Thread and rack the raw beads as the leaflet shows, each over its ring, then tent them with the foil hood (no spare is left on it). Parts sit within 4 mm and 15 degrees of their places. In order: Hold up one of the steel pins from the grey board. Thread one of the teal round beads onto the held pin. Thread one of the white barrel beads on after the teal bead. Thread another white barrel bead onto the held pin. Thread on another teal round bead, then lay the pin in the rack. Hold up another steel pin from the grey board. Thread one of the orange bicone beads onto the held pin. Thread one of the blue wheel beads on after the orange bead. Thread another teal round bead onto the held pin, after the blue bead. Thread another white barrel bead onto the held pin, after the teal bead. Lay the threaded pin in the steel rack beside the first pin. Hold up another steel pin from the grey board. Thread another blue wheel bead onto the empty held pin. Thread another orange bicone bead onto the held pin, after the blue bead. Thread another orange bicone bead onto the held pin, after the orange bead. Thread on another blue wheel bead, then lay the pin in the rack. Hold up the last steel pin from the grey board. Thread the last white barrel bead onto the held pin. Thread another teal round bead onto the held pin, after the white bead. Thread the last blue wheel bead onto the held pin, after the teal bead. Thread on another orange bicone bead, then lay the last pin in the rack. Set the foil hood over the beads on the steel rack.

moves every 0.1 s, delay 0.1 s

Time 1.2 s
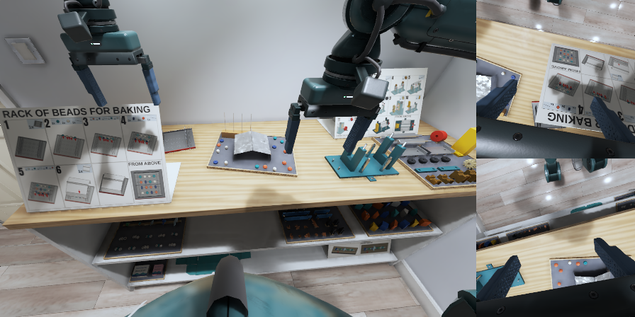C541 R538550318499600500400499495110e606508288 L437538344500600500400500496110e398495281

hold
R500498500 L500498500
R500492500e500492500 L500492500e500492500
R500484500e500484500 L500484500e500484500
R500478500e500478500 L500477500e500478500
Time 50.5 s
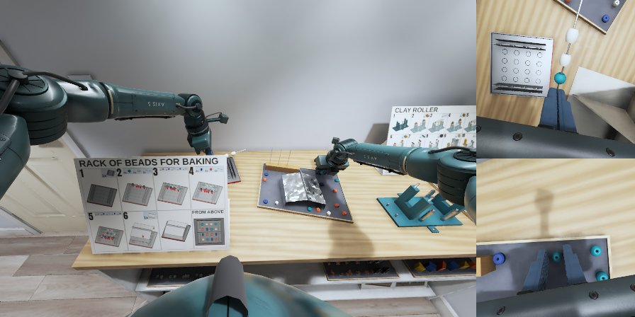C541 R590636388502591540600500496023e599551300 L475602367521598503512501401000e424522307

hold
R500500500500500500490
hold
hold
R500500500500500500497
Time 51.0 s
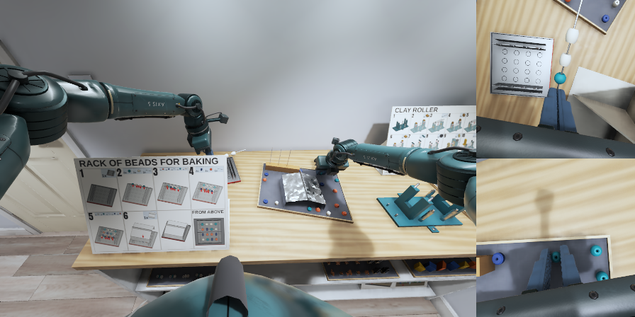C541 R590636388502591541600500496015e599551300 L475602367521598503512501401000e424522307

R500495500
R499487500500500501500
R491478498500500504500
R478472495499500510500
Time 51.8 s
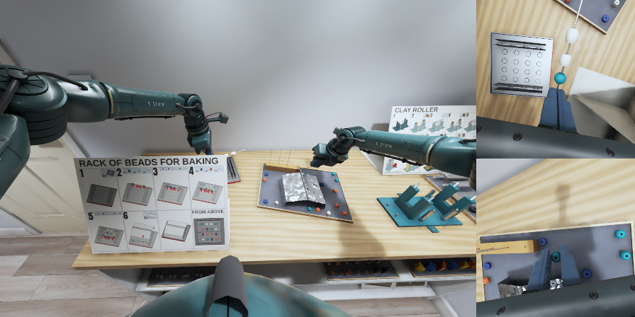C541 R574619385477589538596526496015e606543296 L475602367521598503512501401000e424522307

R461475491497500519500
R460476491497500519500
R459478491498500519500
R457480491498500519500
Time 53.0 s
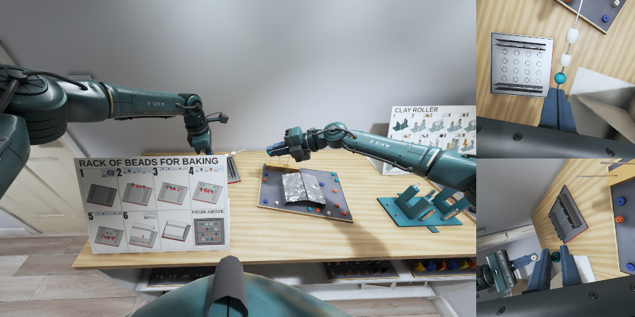C541 R521592372417547531546588489015e607553293 L475602367521598503512501401000e424522307

R463487493499500516500
R473494495499500512500
R485498497500500507500
R494500498
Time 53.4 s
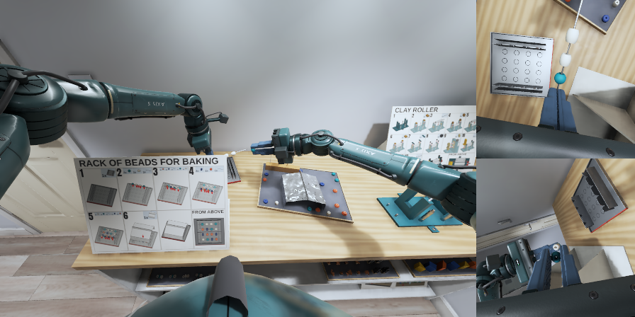C541 R509588370410531531529595488015e604560294 L475602367521598503512501401000e424522307

R499499500500500501500
R500500500
hold
hold
R499501503
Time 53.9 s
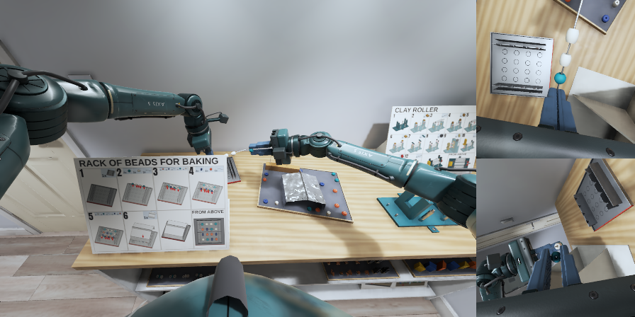C541 R508588370410531531528595488015e603560294 L475602367521598503512501401000e424522307

R499501506500500499500
R498501507
R497501507500500499500
R496501504
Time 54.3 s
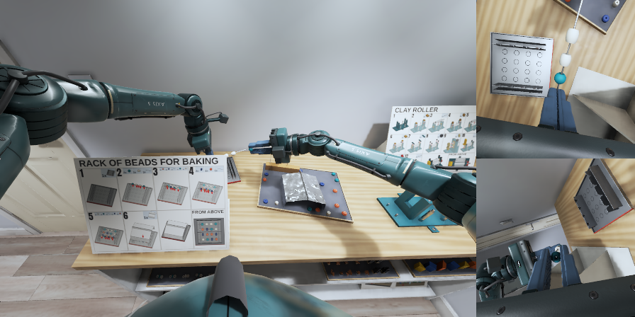C541 R508589372410531531529595488015e601560296 L475602367521598503512501401000e424522307

R497501502
R495501501
R493502500
R491502499
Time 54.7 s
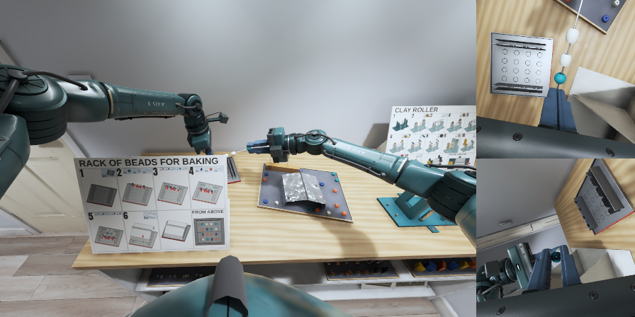C541 R506589373410532531529595488015e600560297 L475602367521598503512501401000e424522307

R489503498
R485504498e493498506
R483505498
R489503499
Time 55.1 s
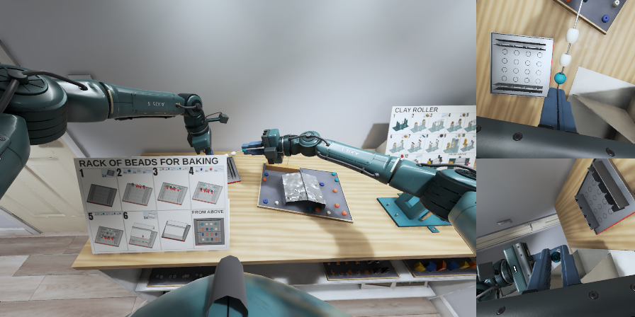C541 R500590372410532531529595488015e597560299 L475602367521598503512501401000e424522307

hold
hold
hold
hold
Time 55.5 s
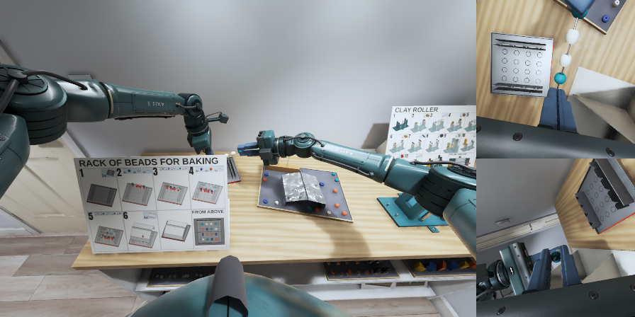C541 R499591372410532531529595488015e596560299 L475602367521598503512501401001e424522307

R500500500500500500509
hold
hold
hold
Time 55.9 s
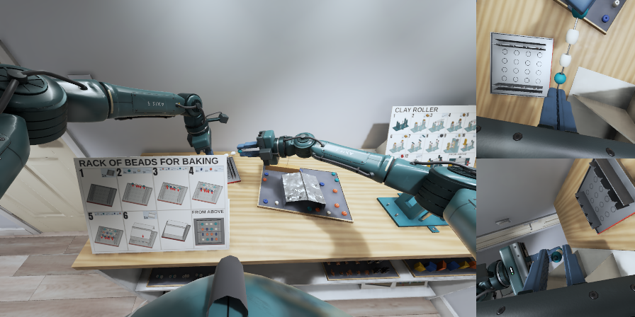C541 R499591372410532531529595488024e596560299 L475602367521598503512501401001e424522307

R504499499
R511496497500500499500
R517494493501499495500
R520494490501499488500
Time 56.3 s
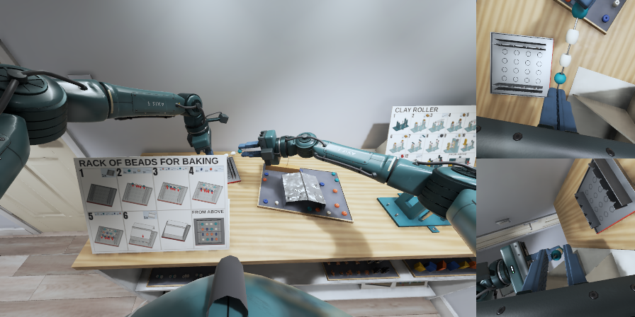C541 R502590371411533531531594488024e600558297 L475602367521598503512501401001e424522306

R522497491500499484500 L500500500499499501500
R524500497500499482500 L499500500499499503500
R525504504500499482500 L497500500499498505500e504501501
R525506509500499481500 L495500500499497508500
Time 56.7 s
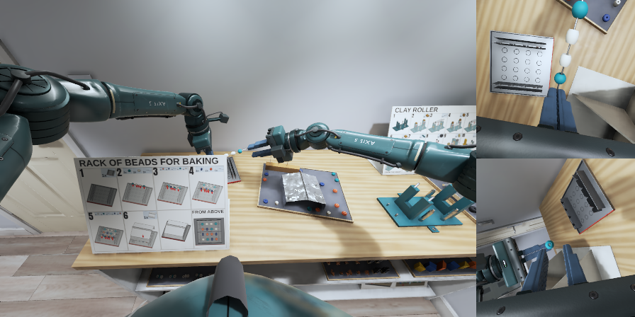C541 R511589369420552530552585490024e604543297 L475602367518598502513500401001e426522307

R525507511500498481500 L494501499498495511500e513501503
R526506511501498481500 L493501499497494514500e517503503
R526506511501499482500 L493501499497494514500e519505504
R526506511500499482500 L494501499498495513500e519505504
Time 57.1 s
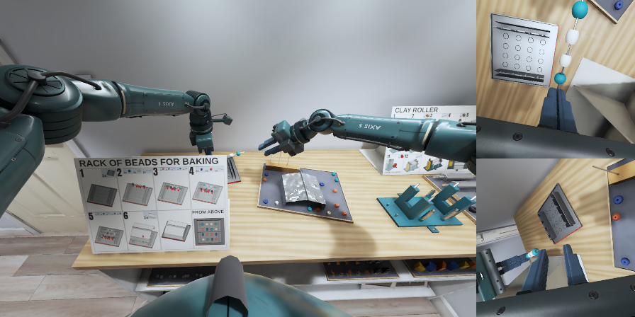C541 R522592373437572529573568492024e601534300 L472602367501600500520499402001e432524308

R526507511500499481500 L495501499498496511500e514507502
R526505511501499481500 L496500499499497507500e508505502
R526505511501499481500 L498501500499499504500e504505500
R526504511500499482500 L499500500
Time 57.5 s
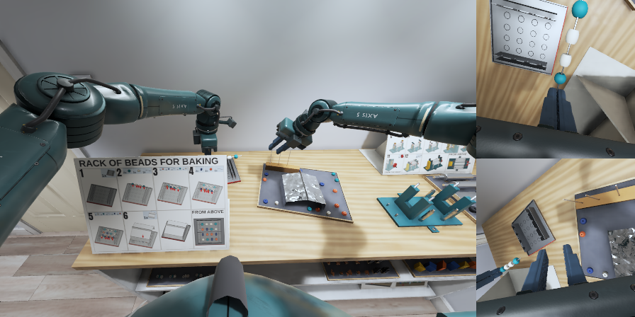C541 R533595378458586529589546493024e597528302 L470602367488599497525500403001e436526309

R526504511500499482500 L500500500500500500500
R526504511501499481500
R526504511501499481500 L500500500
R526504510500499482500
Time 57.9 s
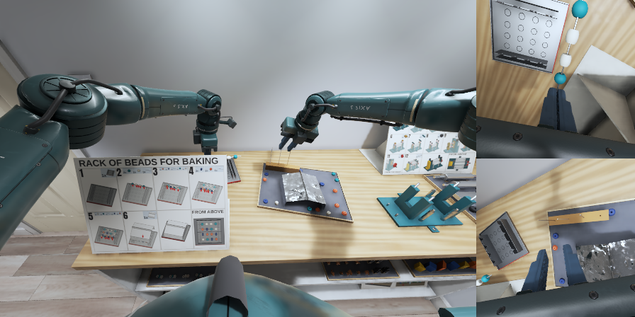C541 R544597383482594529598520495024e591524305 L470602367487599497525500403001e436526309

R522504509500499485500
R516505507501499489500
R509504504501500493500
hold
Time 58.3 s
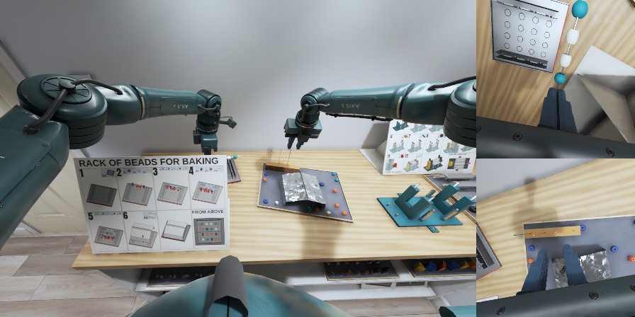C541 R552599386500596530600501496024e587524307 L470602367488599497525500403001e436526309

hold
hold
hold
R500500500 L498500499 B500500499
L496500499500499500500 B500500497
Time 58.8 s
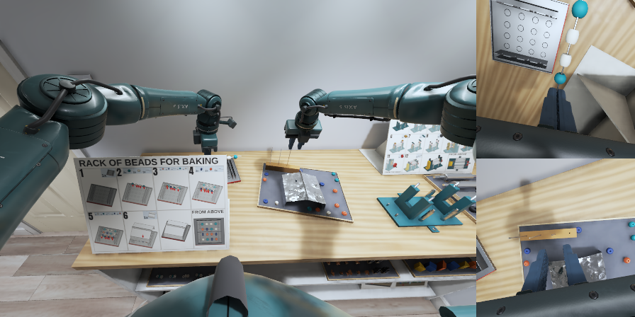C541 R552599386502595530600500496024e586524307 L470602367488599497525500403001e436526309

L495500499 B500500495
L494500499500499500500 B500500493
L492500498500498500500 B500500492
L490500498500498500500 B500500491
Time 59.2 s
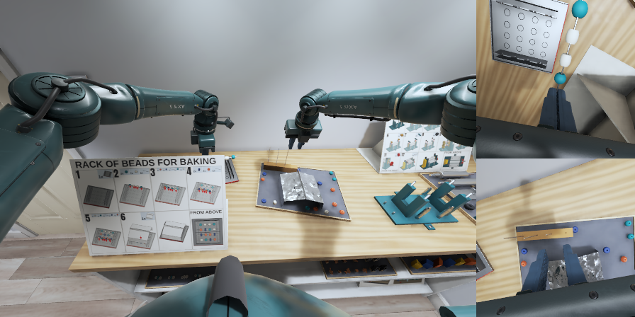C541 R552599386501595530600500496024e586524307 L467602366488599497527500404001e433525308

L489500498500498500500 B500500490
L488500497500497500500 B500500488
L487500496500497500500 B500500486
L485499496500497500500 B500500485
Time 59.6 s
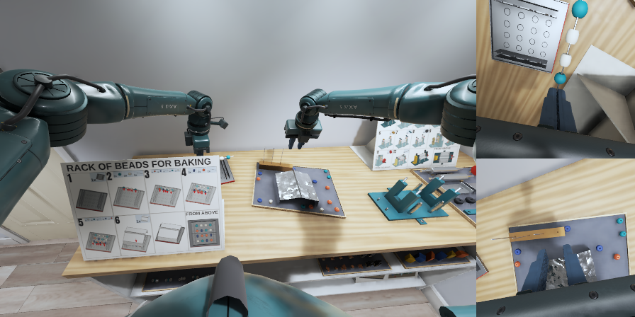C541 R552599386501595530600500496024e586524307 L462603365488599496531500405001e429524308

L484500496500497500500 B500500484
L483500495500497500500 B500500482
L482500494500496500500 B500500481
L481500493500496500500 B501500480
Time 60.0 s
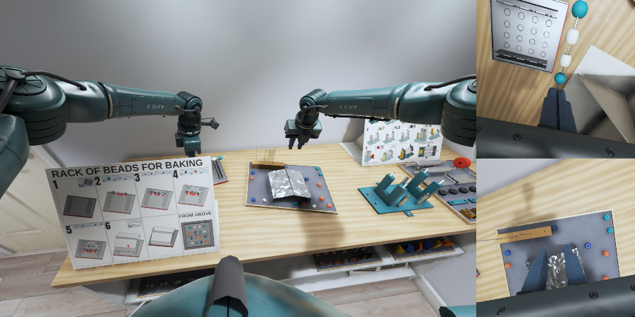C541 R552599386501595530600500496024e586524307 L455602363488599496536501407001e422522306

L480500493500496500500 B501500480
L479500493499496500500 B500500479
L478500492499495500500e484494493 B500500478
L478500491500495500500e483493492 B500500477
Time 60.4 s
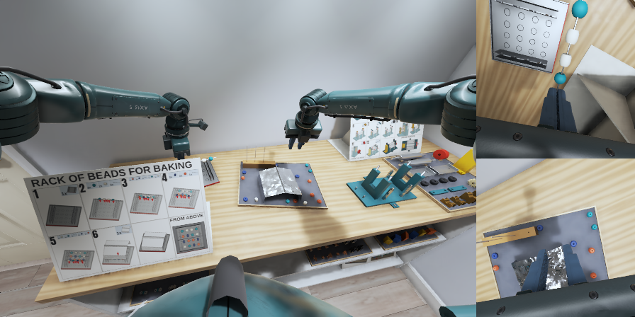C541 R552599386501595530600500496024e586524307 L446603360488599495542500409001e415520303

L478500491500495500500e482494491 B500500476
L478500490500495500500 B500500476
L477499489500495500500 B501500475
L477500489500495500500 B501500475
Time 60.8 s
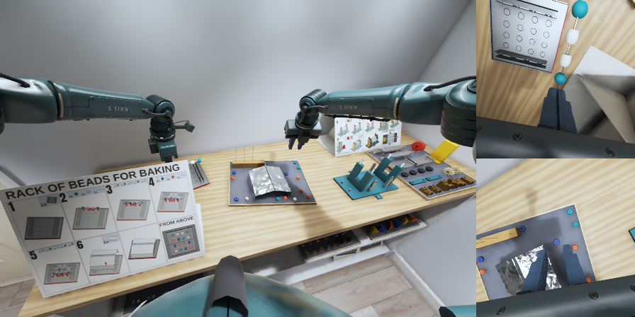C541 R552599386501595530600500496024e586524307 L437602355489599494548500412001e407518299

L477501489500495500500 B500500475
L477500488500495500500 B500500475
L478499487500495500500 B500500475
L478500487500495500500 B500500475
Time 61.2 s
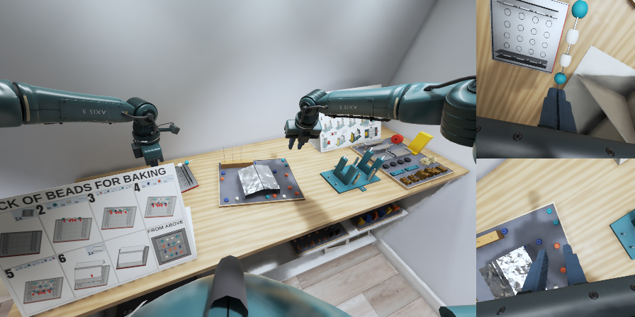C541 R552599386501595530600500496024e586524307 L427603350489599494554501416001e399517294

L478500487500495500500 B500500475
L479500486499495500500 B501500475
L480500486499496500500 B501500476
L480500487500496500500e486496486 B500500476
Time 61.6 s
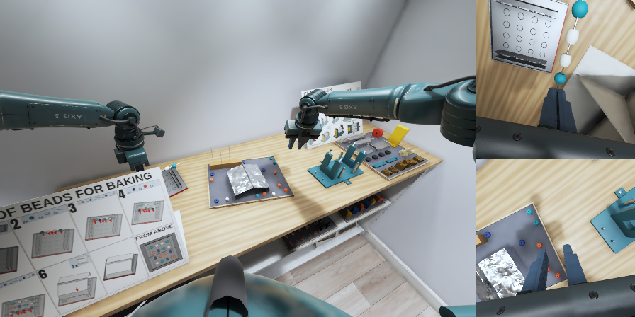C541 R552599386501595530600500496024e586524307 L418603344490599492560500420001e391516288

L480500487500495500500e487496486 B500500477
L482500486500495500500 B500500478
L483500486500496500500 B500500478
L483500487500496500500 B500500479
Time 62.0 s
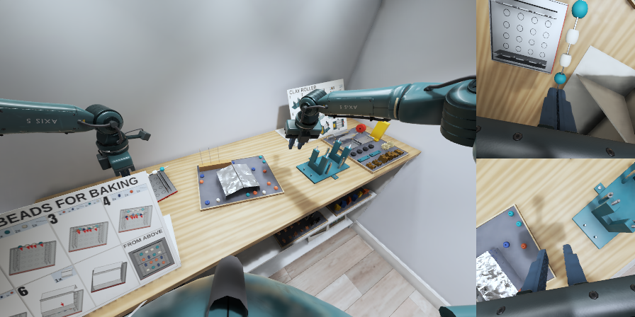C541 R552599386501595530600500496024e586524307 L410602339490599492565500424001e386515282

L484500487500496500500 B500500480
L485501488499496500500 B500500482
L487500489499497500500 B500500482
L488500489500497500500 B501500483
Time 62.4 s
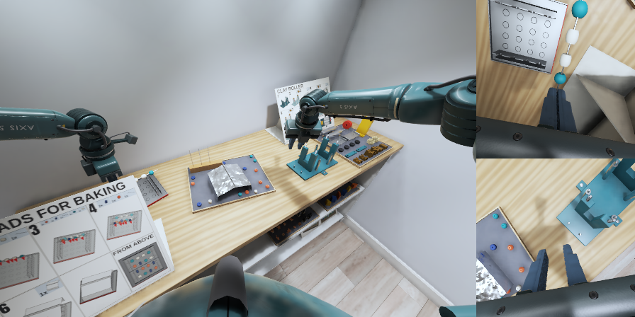C541 R552599386501595530600500496024e586524307 L404602334491599491569500428001e381516276

L489500489500497500500 B501500485
L489500491500497500500 B500500487
L490500492500497500500 B500501488
L492500492 B500501489
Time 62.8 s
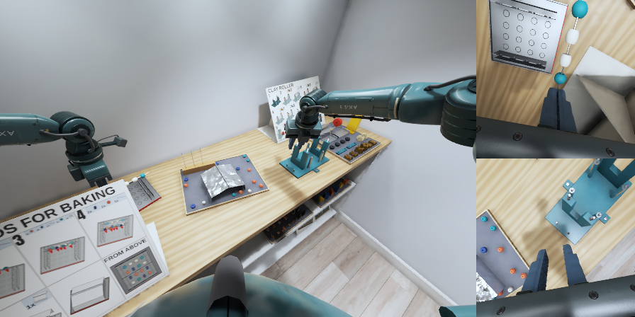C541 R552599386501595530600500496024e586524307 L399602329491599491573500431001e377516271

L493500493500498500500 B500500490
L495500495 B500499492
L496500495 B500500493
L497500496500499500500 B500500495
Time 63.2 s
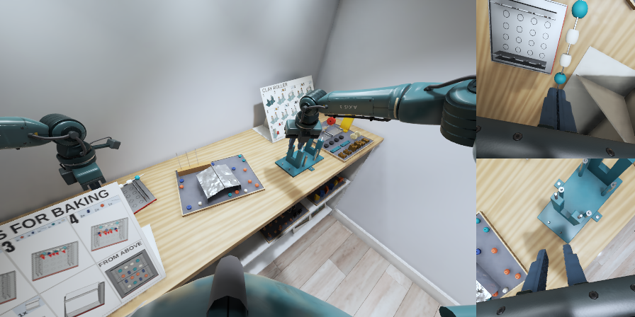C541 R552599386501595530600500496024e586524307 L396602327491599491574500433001e375517268

L497500498 B500500497
L499500499
L500500500
hold
